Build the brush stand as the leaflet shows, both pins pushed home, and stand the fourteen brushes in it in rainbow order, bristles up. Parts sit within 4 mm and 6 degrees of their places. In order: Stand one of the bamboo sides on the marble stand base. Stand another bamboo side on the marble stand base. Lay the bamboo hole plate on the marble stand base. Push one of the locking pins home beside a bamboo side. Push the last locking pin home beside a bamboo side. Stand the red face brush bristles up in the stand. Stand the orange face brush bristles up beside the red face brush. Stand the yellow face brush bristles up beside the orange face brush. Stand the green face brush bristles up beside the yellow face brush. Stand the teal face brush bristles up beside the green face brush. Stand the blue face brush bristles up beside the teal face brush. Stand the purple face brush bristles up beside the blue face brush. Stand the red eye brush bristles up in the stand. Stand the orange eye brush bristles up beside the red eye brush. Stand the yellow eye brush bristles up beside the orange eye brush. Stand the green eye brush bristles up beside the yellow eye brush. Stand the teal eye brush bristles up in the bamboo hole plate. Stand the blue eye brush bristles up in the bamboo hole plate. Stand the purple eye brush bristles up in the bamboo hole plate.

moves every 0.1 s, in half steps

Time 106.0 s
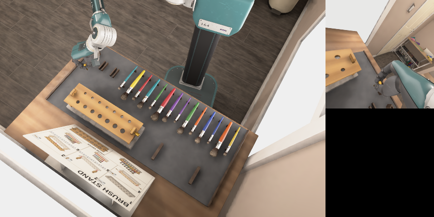C568 R433742397500600500400500506003t514537624i522550624m507560626r490543556l478542551e448686478

hold
R496498499496500495500
R489496498494500487500
R482496498489502480500t500509497i501500500m499491496
R479496494485502474500
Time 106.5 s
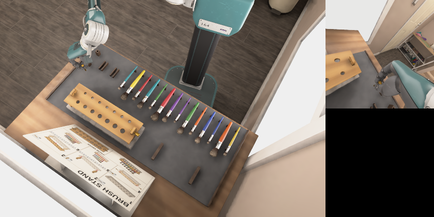C568 R430742396511599494401511506002t515537624i523550624m507560626r490543556l478542551e448687480

R475496494483502470500
R471496491481502468500
R470496491481504468500
R470496493481504468500e504514507
R472496493480502467500t499509497m499490495
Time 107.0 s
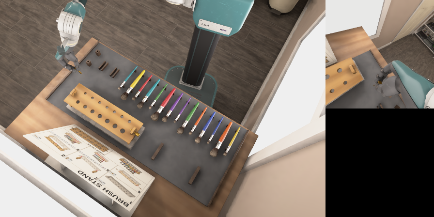C568 R423741393536591478408538505002t515538624i523550624m507560626r490543556l478542551e450690483

R471498491480502467500t499510497i500499500
R471498491481504468500t500510497
R474498492481504468500
R474498492481502468500
R475500489480502467500t499511496i499499499
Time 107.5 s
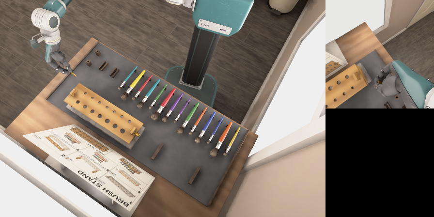C568 R416740390560570462424565498002t516538624i523549624m506559626r490543556l478542551e449689481

R477502489482502466500
R478506486483502468500
R482510483481504468500t498508497i500501500m499491496
R483514480480504467500
R483516480480504467500
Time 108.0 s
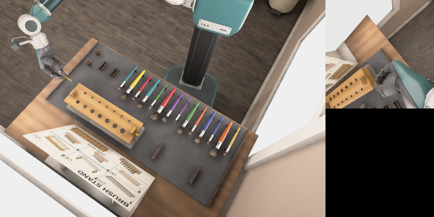C568 R409742384577538449449585486002t515538624i523550623m506559626r490543556l478542551e445683470

R484516478480504467500
R487516479481504468500t498506498m500493497
R491514480482504472500e491538425
R499512479486502477500t499506498i500501501e498558450
R510518486490502482500e502562470
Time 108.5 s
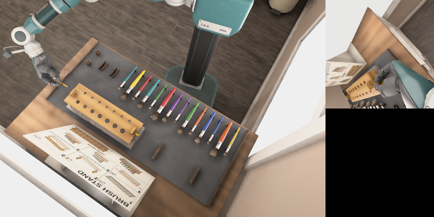C568 R406745379582512444469592475003t515537624i523551624m506559626r490543556l478542551e443687452

R517516488494502489500e504540488
R523508492
R520502491
R513500496
R508500497
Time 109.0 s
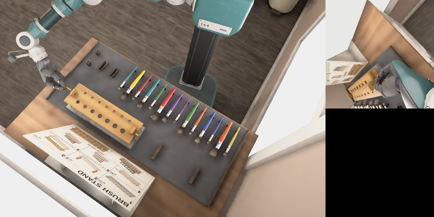C568 R409747376582506443473592472003t515537624i523552624m506559626r490543556l478542551e443691453

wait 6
R505496503
hold
hold
hold
R504498499
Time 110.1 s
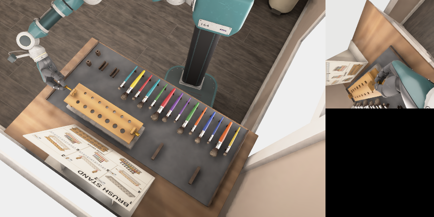C568 R409747376582507443473592473003t515537624i523552624m506559626r490543556l478542551e443691453

R505500496
R505502496e501514489
R505502496e501516491
R508502497e503512497
R508500497
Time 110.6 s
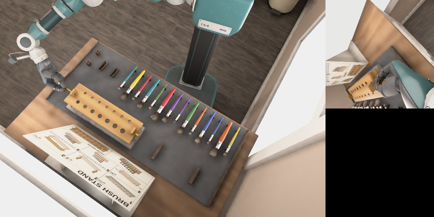C568 R410748374582507443473592473003t515537624i523552624m506559626r490543556l478542551e443693453

R508500499
R509500497
R509500497499500498500
R510498499497500497500e500516494
R508498499
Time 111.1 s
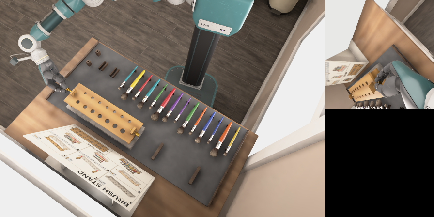C568 R411749374582506443474592472003t515537624i523552624m506559626r490543556l478542551e443694453

hold
hold
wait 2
R506498500499500498500
R508498497499500496500
R511500496496500495500
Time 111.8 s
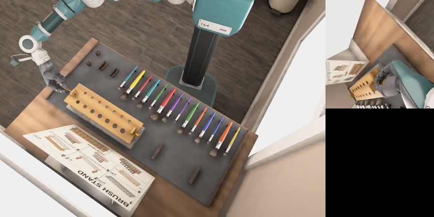C568 R412749373582503442476593471003t515537624i523552624m506559626r490543556l478542551e444695453

R511500496496500495500
R511498496e503514497
R510498499t498506499i500499500m500492497e502514499
hold
hold
